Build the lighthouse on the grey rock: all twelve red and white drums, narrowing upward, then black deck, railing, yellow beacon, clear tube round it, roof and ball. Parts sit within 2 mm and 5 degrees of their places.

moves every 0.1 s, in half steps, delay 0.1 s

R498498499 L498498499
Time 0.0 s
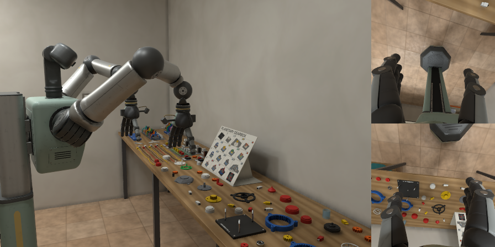C510 R498579560501600501448500585126t500425645i523574647m500574647r477574647e470496491 L435578618501600500552500414126t500576645i523426647m500426647r477426647e377491664

R498494499 L498496499
R496486501e501488504 L497486501e502488501
R496474501e502474505 L496474501e502476501
R497462501e502464505 L496464501e502464501
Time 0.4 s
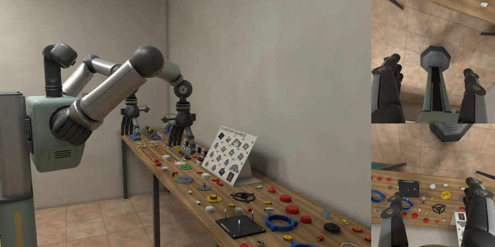C510 R498576560500600501448500585126t500425645i523574647m500574647r477574647e469493491 L436575618500600500552500414126t500576645i523426647m500426647r477426647e377488664

R498454499e501460504 L496454499e503460499
R496448499e499456504 L498448499e499456497
R496452499e501458504 L498454499e501458498
R497454501e500458506 L498456499e503460499
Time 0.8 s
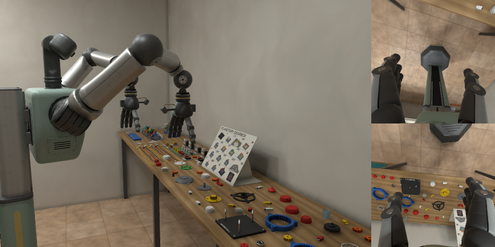C510 R497565560500600501448500585126t500425645i523574647m500574647r477574647e469484491 L435564618501600500552500415126t500576645i523426647m500426647r477426647e377479663

R497460501e502460505 L497460501e504462501
R497460501e502460505 L497460501e504462501
R498458499e502460505 L496458499e502460501
R498456499e501458504 L496456499e503458499
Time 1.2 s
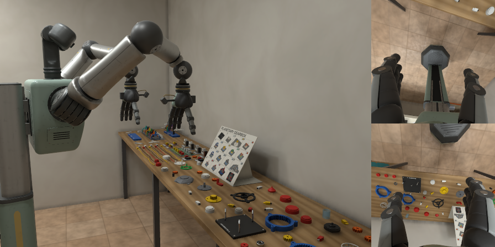C510 R498555560500600501448500585126t500425645i523574647m500574647r477574647e469475491 L436554618501600500552500415126t500576645i523426647m500426647r477426647e377470663

R496458499e502460505 L496458499e503460499
R496458501e502460505 L498458499e503460499
R497456501e502460505 L498458499e502462501
R498458499e502460505 L497460501e504462501
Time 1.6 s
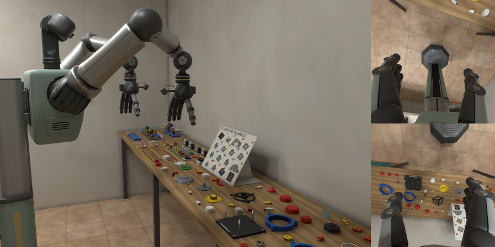C510 R497547560500600501448500585126t500425645i523574647m500574647r477574647e469466491 L436546618501600500552500414126t500576645i523426647m500426647r477426647e377461663

R498460499e502460505 L496460501e502462501
R496460501e502460505 L496460499e502460501
R496460501e502460505 L496460499e504460499
R496466499e505464504 L497468501e506464502
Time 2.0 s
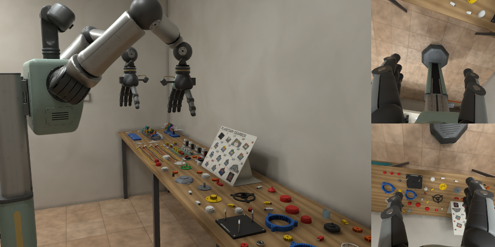C510 R497538560500600501448500585126t500425645i523574647m500574647r477574647e469457491 L435537618500600500552500414126t500576645i523426647m500426647r477426647e377452663

R498480499e505476504 L497480501e506476502
Re503490503
hold
R496496499
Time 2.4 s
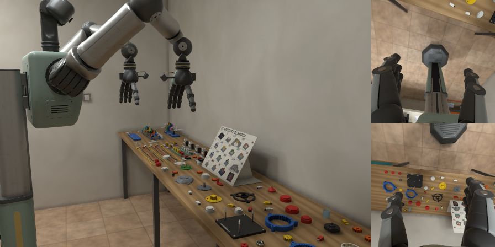C510 R498537560500600501448500585126t500425645i523574647m500574647r477574647e470453491 L436535618500600500552500414126t500576645i523426647m500426647r477426647e377448664

hold
hold
hold
R498498499
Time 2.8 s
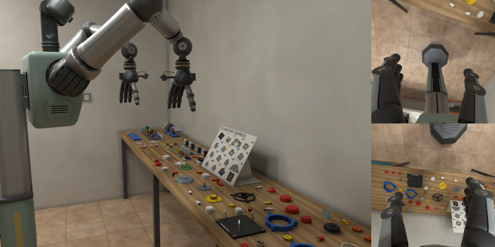C510 R497536560500600501448500585126t500425645i523574647m500574647r477574647e469453490 L435535618500600500552500414126t500576645i523426647m500426647r477426647e377448664

R504498495501500498500
R511500487
R516500480501502498500
R520500473501502496500e495498485
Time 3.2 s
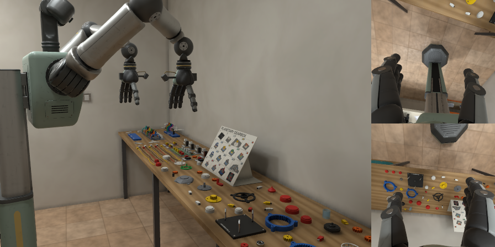C510 R500536557501600501448500586126t500425645i523574647m500574647r477574647e469454489 L436535618500600500552500414126t500576645i523426647m500426647r477426647e377448664

R525500464502502494500e490496481
R529500460500502494500e491498478 L496498499
R534502453500502494500e492502474
R538506446503504492500e489502466
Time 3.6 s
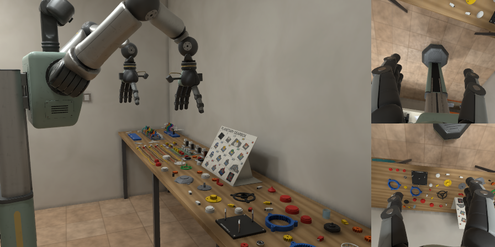C510 R507537548505600502449501586126t500425645i523574647m500574647r477574647e467454483 L435535618501600500552500414126t500576645i523426647m500426647r477426647e377448664

R539508438503504492500e486504463
R538510431503502492500e486506461
R538512424503502492500e485510459
R536516422503502492500e486512457
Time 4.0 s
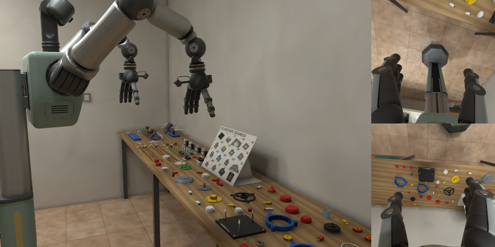C510 R517540533511599504452501587126t500425645i523574647m500574647r477574647e463455472 L436535618500600500552500414126t500576645i523426647m500426647r477426647e377448664

R535524415501504492500e484516456
R530530411502502494500e483518453
R524536409502502494500e481524451
R520544407502502494500e480528448
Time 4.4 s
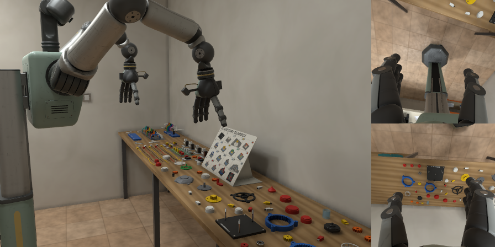C510 R524547514515599506453502588126t500425645i523574647m500574647r477574647e459460461 L436535618500600500552500414126t500576645i523426647m500426647r477426647e377448664

R513552411502500494500e481534451
R506562413501498496500e481538451
R497570418503496497500e483544453
R491578425503496499500e484548456
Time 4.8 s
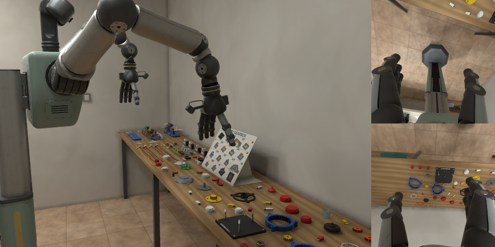C510 R527563493517598509452500588126t500425645i523574647m500574647r477574647e454468449 L436535617500600500552500414126t500576645i523426647m500426647r477426647e377448664

R484586433503496499500e487554459
R478590441504498501500e486558461
R477584451507504505500e488564464
R475576463509512505500e490568469
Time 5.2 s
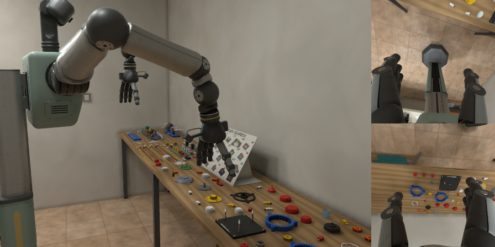C510 R524580481516598513452496587126t500425645i523574647m500574647r477574647e450481440 L436535617500600500552500414126t500576645i523426647m500426647r477426647e377449664

R474574478510514508500e494570475
R473576492511512510500e504574484
R474578508510508512500e508576490
R474578520509504512500e513576498
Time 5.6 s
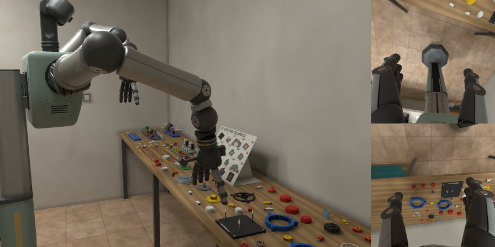C510 R518600480509597521460484590126t500425645i523574647m500574647r477574647e450496436 L435535617500600500552500414126t500576645i523426647m500426647r477426647e377448664

R476574532507500511500e517570506 Le505502498
R479568541507498509500e525564513
R479566548506496508500e525562520
R481560553504492508500e530558523
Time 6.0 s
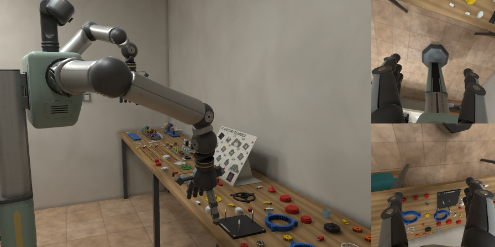C510 R513616489501597526460477589126t500425645i523574647m500574647r477574647e454510438 L436535618500600500552500415126t500576645i523426647m500426647r477426647e377449664

R485552554502490507500e536544530
R492542557500488506500e538536537
R494540557498486506500e542534543
R496532554495486502500e543528545
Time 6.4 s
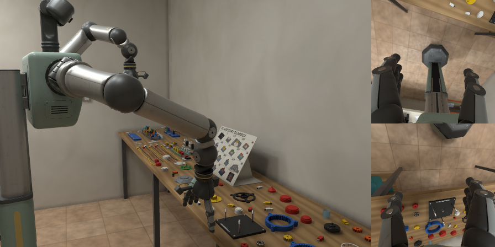C510 R512625500494596526454475585126t500425645i523574647m500574647r477574647e462519445 L435535618500600500552500415126t500576645i523426647m500426647r477426647e377449664

R500524547494486500500e540516544
R504518542494484500500e541510546
R509512535492484499500e537506545
R513506530492486497500e537500545
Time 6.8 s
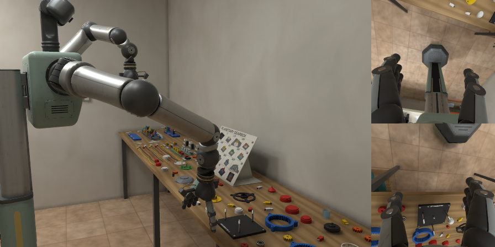C510 R514630510491598519443480580126t500425645i523574647m500574647r477574647e470521455 L436535618500600500552500414126t500576645i523426647m500426647r477426647e377449664

R517502525491486497500e531494543
R519498519491488495500e530492541
R520494516491488495500e527488537
R521490512489488494500e523484536
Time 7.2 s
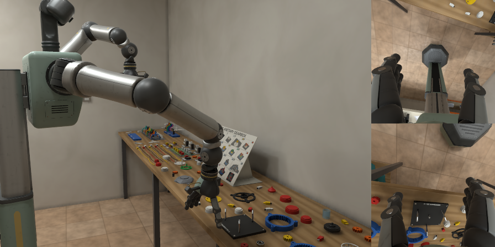C510 R518630513493599512436486575126t500425645i523574647m500574647r477574647e476519463 L436535618500600500552500414126t500576645i523426647m500426647r477426647e377449664

R522488510489490494500e521484535
R523486508489492494500e521486535
R520486503491492495500e514486526
R518486502494492494500e513490522
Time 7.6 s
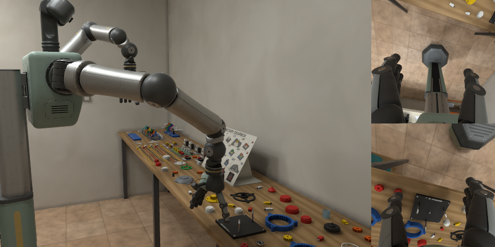C510 R524627515496600505430494571126t500425645i523574647m500574647r477574647e480515469 L436535618500600500552500414126t500576645i523426647m500426647r477426647e377449664

R516488502494494494500e512488521
R513490500495496496500e512488521
R509490499494498498500
R504492499
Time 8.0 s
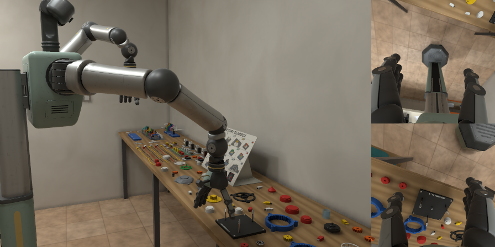C510 R528625515499600500428499569126t500425645i523574647m500574647r477574647e482513472 L436535618500600500552500414126t500576645i523426647m500426647r477426647e377449664

hold
R497496501501500498500
hold
hold
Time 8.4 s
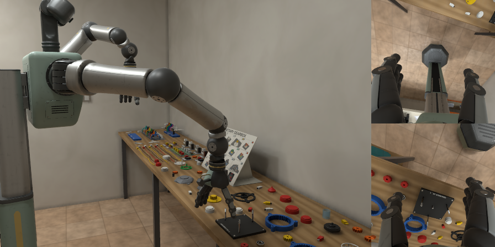C510 R528625515500600500428500569126t500425645i523574647m500574647r477574647e482512472 L436535617500600500552500414126t500576645i523426647m500426647r477426647e377449664

hold
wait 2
R496496501
hold
R496496501
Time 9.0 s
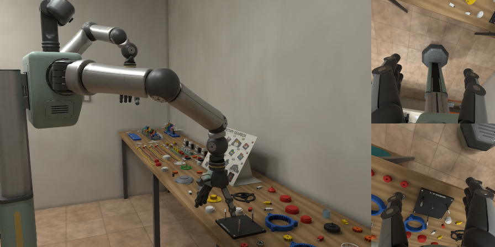C510 R527625515500600500428500569126t500425645i523574647m500574647r477574647e482512472 L436535618500600500552500414126t500576645i523426647m500426647r477426647e377449664

hold
hold
L487510512500492500500t500499500i500501500m500501500r500501500
L476524525500484500500t500495500i500505500m500505500r500505500
L464540542500476500500t500492500i500508500m500508500r500508500
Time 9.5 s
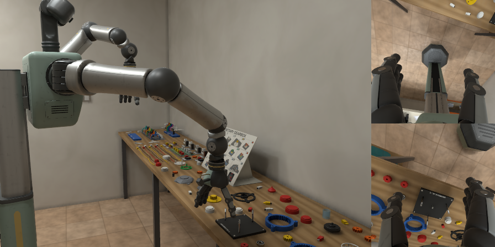C510 R528625514500600500428500569126t500425645i523574647m500574647r477574647e482512472 L434538620500600500557500418126t500574645i523428647m500428647r477428647e376450667

L453554555500470500500t500490500i500510500m500510500r500510500
L446560561500468500500t500490500i500510500m500510500r500510500
L445562563500466500500t500491500i500510500m500510500r500510500e457542550
L448562562501466498500t500493500i500510500m500510500r500510500e452542545
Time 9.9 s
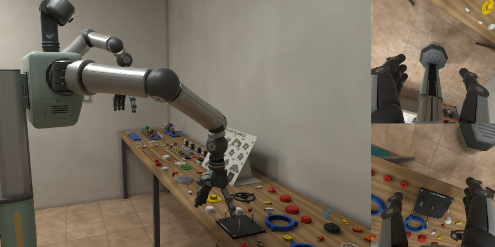C510 R527625515500600500428500569126t500425645i523574647m500574647r477574647e482512472 L423551633500600500575500434104t500562645i523441647m500441647r477441647e367459678

L446564561500468500500t500494500i500511500m500511500r500511500e450548544
L446562561500468500500t500494500i500510500m500510500r500510500e449552541
L445562563500466500500t500493500i500504500m500504500r500504500e446552538
L445564565502466501500t500492499i500503500m500503500r500503500
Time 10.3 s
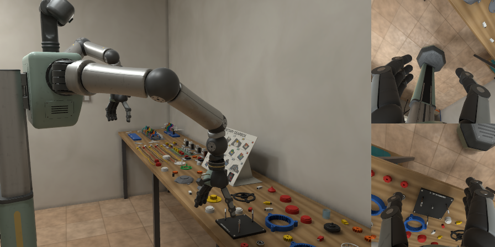C510 R527625515500600500428500569126t500425645i523574647m500574647r477574647e482512472 L412565647500600499589499455086t500556646i523452647m500452647r477452647e354470688

L447562564502468501500t500500499
L445564563500466500500t500489500i500509499m500509499r500509499
L448562562501466498500t500500499i500501500m500501500r500501500
L448562562503468499500t500497500
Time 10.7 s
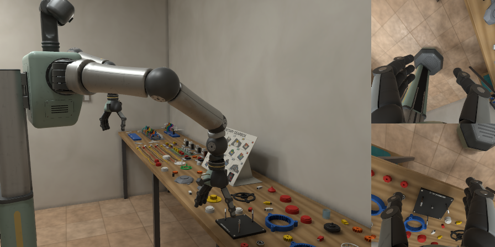C510 R527625515500600500428500569126t500425645i523574647m500574647r477574647e482512472 L401579661501600499598499479075t500549645i523457646m500457646r477457646e339484694

L445562563502468501500t500499500
L449560560500466500500
L455556556500468500500
L463544544502474501500
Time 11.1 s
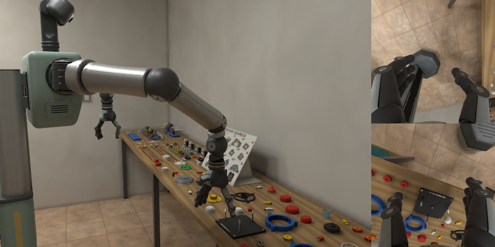C510 R527625515500600500428500569126t500425645i523574647m500574647r477574647e482512472 L391592673500600499600500501077t500549645i523454647m500454647r477454647e324496694

L473530529502480501500
L486514514
hold
hold
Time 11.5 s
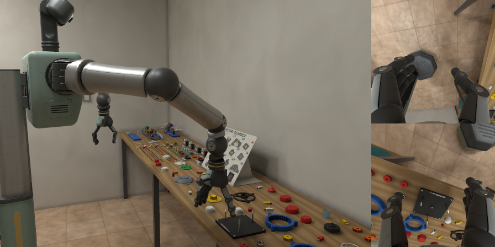C510 R527625515500600500428500569126t500425645i523574647m500574647r477574647e482512472 L386597679500600500599500513077t500548645i523454647m500454647r477454647e320499693

L499498497
hold
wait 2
L497498497
hold
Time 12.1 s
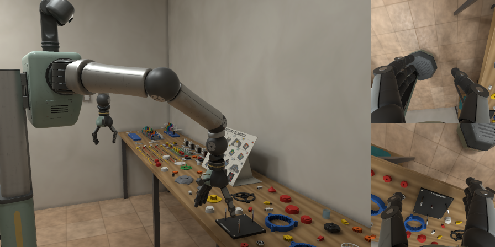C510 R527625515500600500428500569126t500425645i523574647m500574647r477574647e482512472 L386597678500600500599500513077t500548645i523454647m500454647r477454647e320499693

L498498499
hold
L498498499
B501500500
B505502499
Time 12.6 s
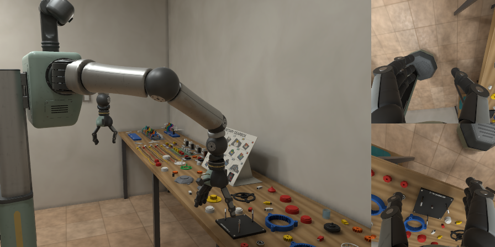C510 R527625515500600500428500569126t500425645i523574647m500574647r477574647e482512472 L387597678500600500599500513077t500548645i523454647m500454647r477454647e320499694

B512504497
B519505496
B524506495
B529508494
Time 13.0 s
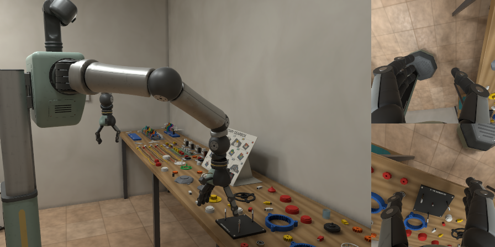C510 R532625519500600500429500570126t500425645i523574647m500574647r477574647e487512476 L393597684500600500599500512077t500548645i523454647m500454647r477454647e328499700

B535510492
B540511491
B544512490
B547514490
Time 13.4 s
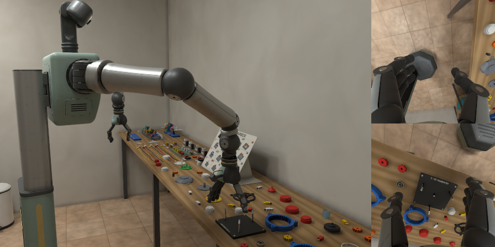C510 R543625527500600500430500572126t500425645i523574647m500574647r477574647e497512486 L409597695500600500600500509077t500548645i523454647m500454647r477454647e344499713

B551515489
B554515488
B557515487
B559516487
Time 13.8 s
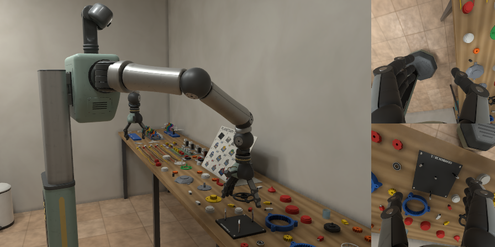C510 R559625538500600500433500574126t500425645i523574647m500574647r477574647e511512498 L431597711500600500600500505077t500548645i523454647m500454647r477454647e367499731

B559516487
B559516487
B558516488
B558517488
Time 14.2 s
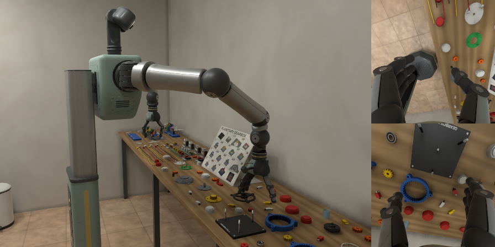C510 R578625549500600500436500577126t500425645i523574647m500574647r477574647e528512512 L456597728500600500600500502077t500548645i523454647m500454647r477454647e392499750

B556516487
B554515487
B552514489
B548513490
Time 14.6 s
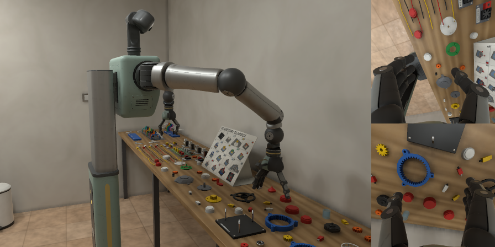C510 R595625559500600500439500579126t500425645i523574647m500574647r477574647e543512523 L480597742500600500600500498077t500548645i523454647m500454647r477454647e417499767

B544512490
B540512491
B535510493
B529508494
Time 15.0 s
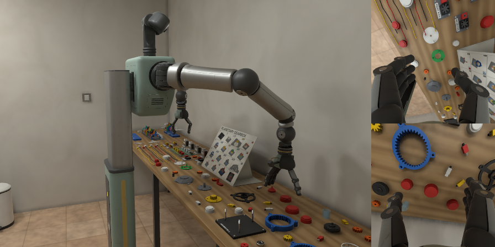C510 R609625567500600500441500581126t500425645i523574647m500574647r477574647e555512532 L500597753500600500600500495077t500548645i523454647m500454647r477454647e435499779

B524507495
B518506496
B512503497
B506501498
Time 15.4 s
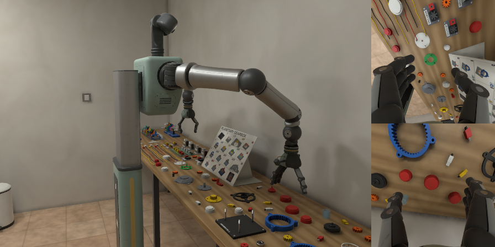C510 R614625570500600500442500582126t500425645i523574647m500574647r477574647e561512535 L507597757500600500600500494077t500548645i523454647m500454647r477454647e444499784

hold
hold
hold
hold
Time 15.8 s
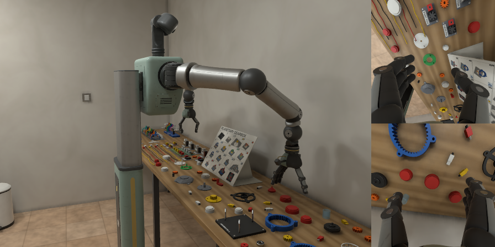C510 R614625569500600500442500582126t500425645i523574647m500574647r477574647e561512536 L507597756500600500600500494077t500548645i523454647m500454647r477454647e445499784

hold
R504504501t500502500i500498500m500498500r500498500
R508510501t500505500i500495500m500495500r500495500
R510514501t500508500i500492500m500492500r500492500
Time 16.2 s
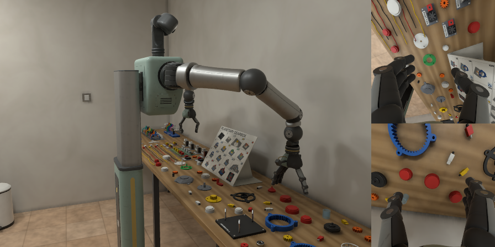C510 R615626570500600500442500582126t500427645i523571647m500571647r477571647e562513537 L507597757500600500600500494077t500548645i523454647m500454647r477454647e445499784

R511516504t500510500i500490500m500490500r500490500
R509520503t500510500i500490500m500490500r500490500
R506522502t500508499i500490499m500490499r500490499
R502528501t500507499i500489499m500489499r500489499
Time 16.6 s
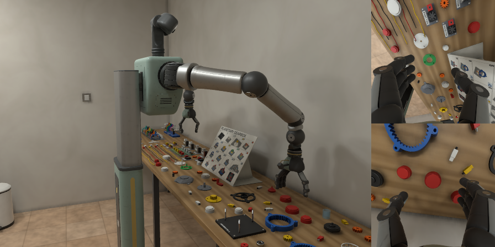C510 R618631570500600500442500582099t500439645i523557647m500557647r477557647e564516541 L507597757500600500600500494077t500548645i523454647m500454647r477454647e445499784

R502536501t500506500i500489500m500489500r500489500
R503540499t500506500i500495500m500495500r500495500
R502540501t500508500i500494500m500494500r500494500
R498542499t500509500i500495500m500495500r500495500
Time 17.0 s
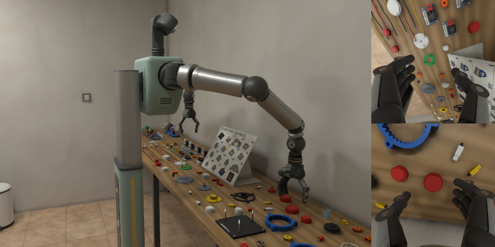C510 R619641571500600500442500582084t500446645i523548646m500548646r477548646e566521544 L507597757500600500600500494077t500548645i523454647m500454647r477454647e445499784

R497544501t500504500i500499500m500499500r500499500
R498538499t500507500i500494500m500494500r500494500
R498530499t500499500i500499500m500499500r500499500
R498524499t500502500i500499500m500499500r500499500
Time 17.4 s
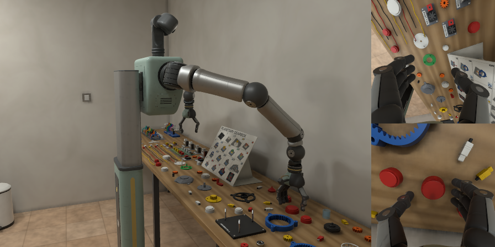C510 R619648570500600500442500582075t500451645i523544646m500544646r477544646e566526548 L507597757500600500600500494077t500548645i523454647m500454647r477454647e445499784

R498518499t500503500i500499500m500499500r500499500
Rt500516499i500493500m500493500r500493500
R498500499t500501499i500501500m500501500r500501500
Rt500499500
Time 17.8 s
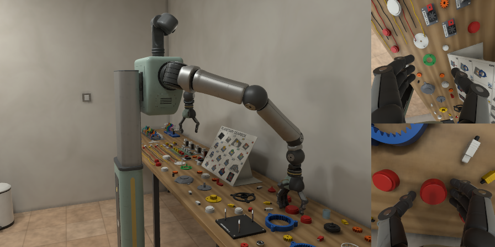C510 R619651570500600500442500582065t500458645i523541647m500541647r477541647e567528549 L507597757500600500600500494077t500548645i523454647m500454647r477454647e445499784

Ri500504500m500504500r500504500
R498498499t500498500
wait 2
R499498497
hold
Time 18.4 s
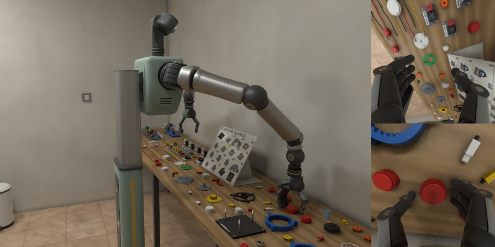C510 R619651570500600500442500582073t500454645i523545647m500545647r477545647e567528549 L507597757500600500600500494077t500548645i523454647m500454647r477454647e445499784

hold
hold
R496500499t500503500i500496500m500496500r500496500 L496500501500498500500
Rt500507500i500493500m500493500r500493500 L492502504500494500500
Rt500510500i500490500m500490500r500490500 L489506507500484500500e494514500
